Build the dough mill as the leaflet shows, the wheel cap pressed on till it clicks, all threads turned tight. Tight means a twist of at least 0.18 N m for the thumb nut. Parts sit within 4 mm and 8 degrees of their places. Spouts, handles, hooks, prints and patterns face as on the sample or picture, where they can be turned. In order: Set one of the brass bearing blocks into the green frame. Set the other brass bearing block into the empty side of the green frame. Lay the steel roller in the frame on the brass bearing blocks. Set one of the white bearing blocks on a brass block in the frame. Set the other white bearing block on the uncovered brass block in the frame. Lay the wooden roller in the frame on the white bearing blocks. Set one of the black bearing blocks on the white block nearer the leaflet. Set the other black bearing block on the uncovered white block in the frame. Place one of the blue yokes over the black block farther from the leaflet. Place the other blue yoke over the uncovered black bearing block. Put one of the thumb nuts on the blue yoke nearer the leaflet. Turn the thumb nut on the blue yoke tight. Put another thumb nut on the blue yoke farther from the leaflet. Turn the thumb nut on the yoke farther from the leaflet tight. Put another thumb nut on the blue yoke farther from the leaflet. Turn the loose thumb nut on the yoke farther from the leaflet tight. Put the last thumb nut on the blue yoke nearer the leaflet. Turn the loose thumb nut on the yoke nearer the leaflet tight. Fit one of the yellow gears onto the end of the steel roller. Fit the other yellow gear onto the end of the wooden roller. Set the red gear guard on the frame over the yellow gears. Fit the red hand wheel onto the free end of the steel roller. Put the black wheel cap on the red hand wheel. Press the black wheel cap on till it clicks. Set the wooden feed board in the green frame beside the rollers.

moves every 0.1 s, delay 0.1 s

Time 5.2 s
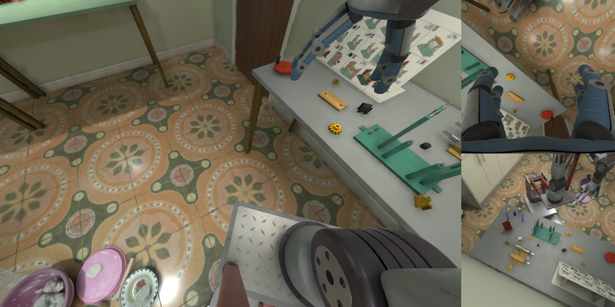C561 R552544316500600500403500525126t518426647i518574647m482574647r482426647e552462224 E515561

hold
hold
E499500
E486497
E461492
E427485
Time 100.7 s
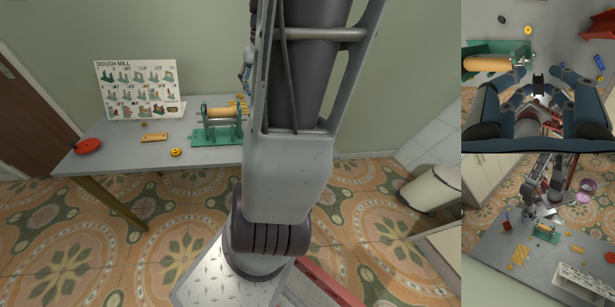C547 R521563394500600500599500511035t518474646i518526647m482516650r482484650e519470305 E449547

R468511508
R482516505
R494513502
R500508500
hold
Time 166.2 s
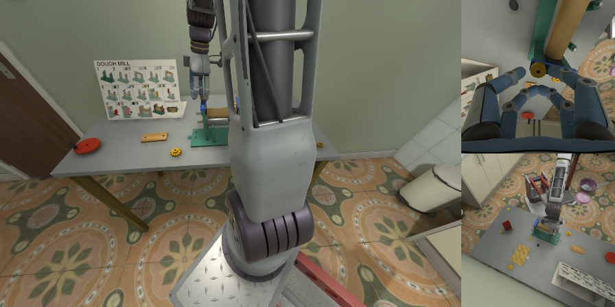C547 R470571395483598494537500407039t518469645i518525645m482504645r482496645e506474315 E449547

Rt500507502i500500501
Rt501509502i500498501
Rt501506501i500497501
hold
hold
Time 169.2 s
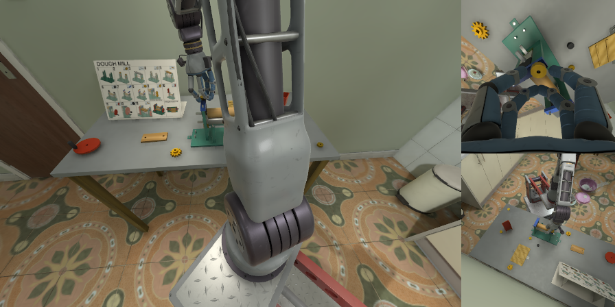C547 R478571394515599492548500588034t519475646i518525646m482505645r482495645e502475318 E449547

Rt500504500i500496500m500501502r500499502
Rm500501502r500499502
Rt500504500i500496500m500501501r500499501
Rt500504501i500496501
Rt500504500i500496500m500499499
R499500500500503500500t500505500i500501500r500501500
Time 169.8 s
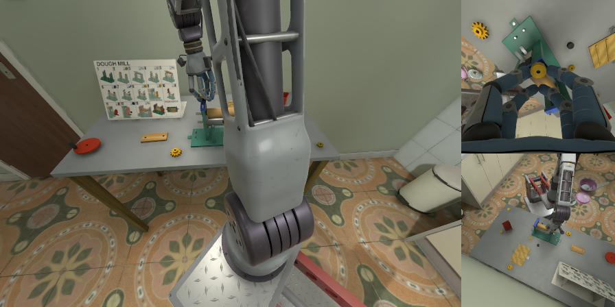C547 R478571394515599492548500588023t519481647i518520647m482507647r482493647e502475318 E449547

R498500498500520500500t500507497i500489496m500490495r500509495
R496501496500539500500t500519491i500471486m500473483r500527483
R495500496500550500500t500529483i500456473m500460469r500539469
R495500497500548500500t500532481i500454470m500458465r500541466
R497500498500532500500i500455471m500459466r500541467
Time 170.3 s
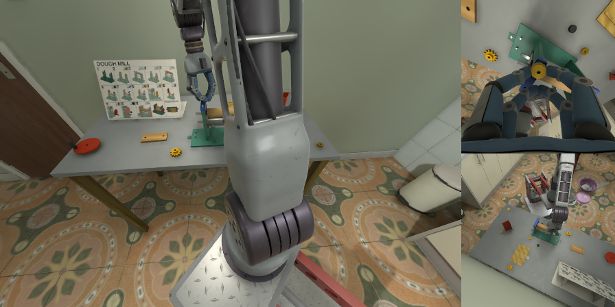C547 R476572392509598485586500551018t518484646i518518645m482504645r482495645e502476319 E449547

Ri500456472m500459467
Rt502531482
R500499500
R500499500500504500500
R498499499500520500500
R496499499500535500500
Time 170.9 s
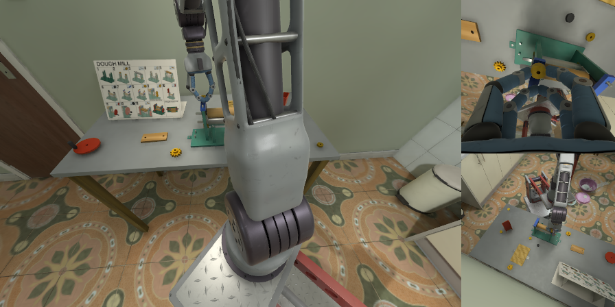C547 R475572392506598484594500533018t516484646i518518645m482504645r482495645e502476320 E449547

R496499499500529500500
R498499499500514500500i499456472
Ri498456472
Ri498456472
Rt502513493i499474488m500474484r500525485
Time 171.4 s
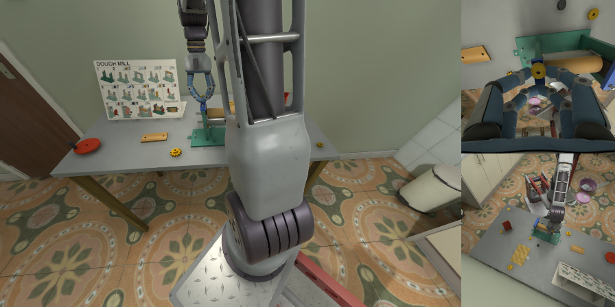C547 R474572392500598482600500500018t516484646i518518645m482504645r482495645e503476320 E449547

Rt500481499i500510499m500509500r500490500
Rt500482498
Rt500481499i500510499m500510501r500489501
R500500500t500497501i500509500m500513502r500486502
Rt501505502i500503502m500513502r500486502
Rt501508502i500500502m500513501r500489501
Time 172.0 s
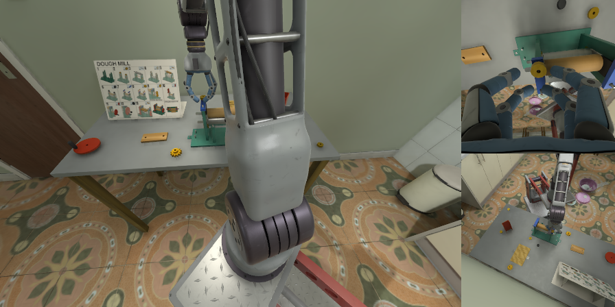C547 R474571392500598482600500499048t517464645i518528644m482515646r482483646e503476320 E449547

Rt501505501m500508500
Ri500498501
Rt501501500
hold
hold
R500488500500499501500t500499500i500501500m500502500r500499500
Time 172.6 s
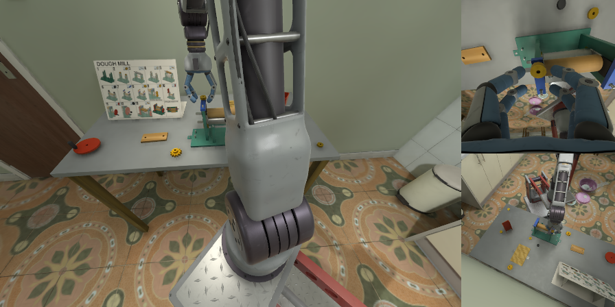C547 R474571392500598482600500499040t518472646i518528647m482528646r482472647e503476320 E449547

R503477500501496501500
R518474498502485502500m500501500
R534481496503472504500
R548490493504463505500
R554500493505458505500
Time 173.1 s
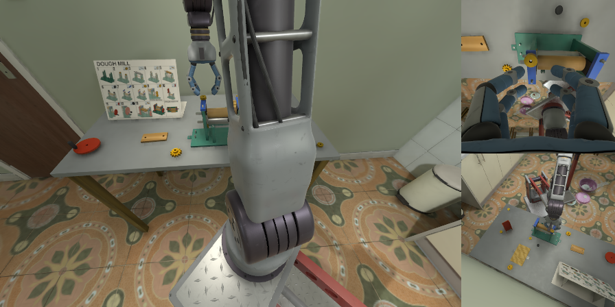C547 R481563391500599485598503519041t518471646i518529647m482529646r482471647e507473314 E449547

R555506493505454504500
R553507493505452503500
R551507493505452502500
R549507494505452501500
R548508494505452500500
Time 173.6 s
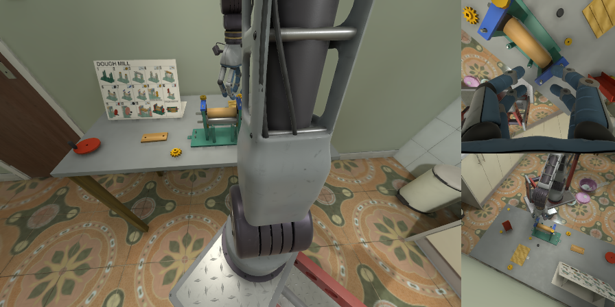C547 R508565388501600494555505583041t518471646i518529647m482529646r482471647e515469304 E449547

R547508494505451500500
R547508494505451499500
R547509494505452497500
R548510493504453496500
R548511493504453496500
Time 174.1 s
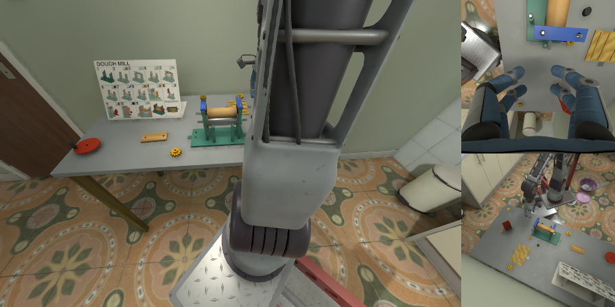C547 R532569385501600504474496597041t518471646i518529647m482529646r482471647e520468297 E449547

R549513494504454495500
R549514494504456494500
R551516493504458493500
R552517493503461494500
R552520493502469495500
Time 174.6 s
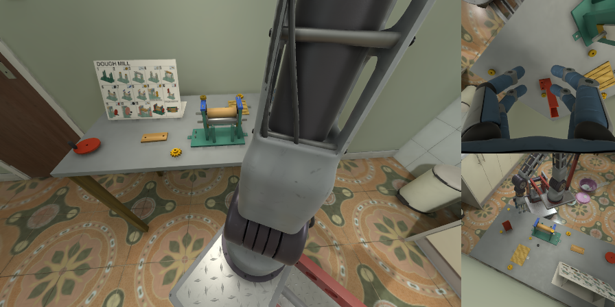C547 R557576382502599513414495550041t518471646i518529647m482529646r482471647e525468297 E449547

R552523494502479496500
R550526494501489497500
R548528494
R546531494
R545533495
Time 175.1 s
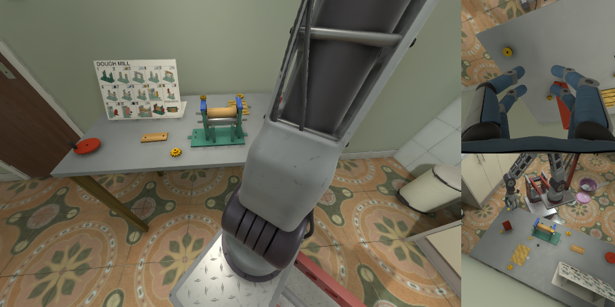C547 R582588379502599517402499519041t518471646i518529647m482529646r482471647e537472305 E449547

R542537495
R536537496
R523532497
R509524499
R501513500
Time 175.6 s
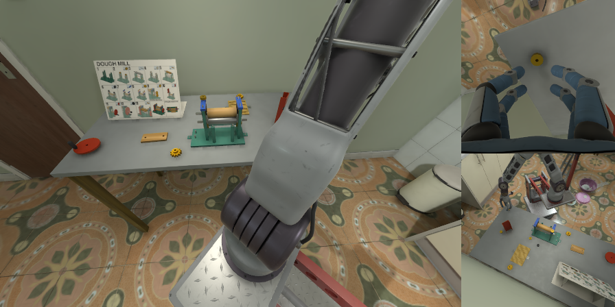C547 R602605377502599517402499519041t518471646i518529647m482529646r482471647e553480315 E449547

R500505500
hold
hold
hold
R498505500500491500500t500503500i500496500m500497500r500504500
R496511501500482500500t500505500i500495500m500495500r500505500
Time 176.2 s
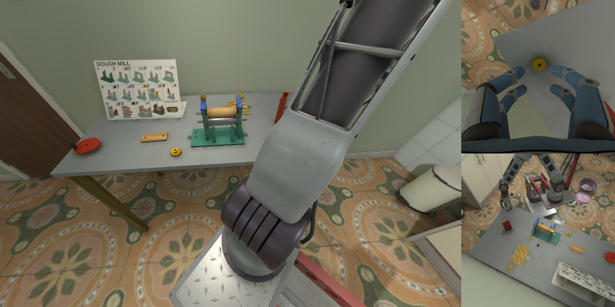C547 R602609377503599517402500519041t518471646i518529647m482529646r482471647e555481317 E449547

R497514501500483500500i500495500r500505500
R498513501500490500500t500505500i500495500m500495500r500505500
R499509500500496500500t500505500i500495500m500496500r500505500
R499506500t500505500i500495500m500496500r500505500
Rt500505500i500495500m500496500r500505500
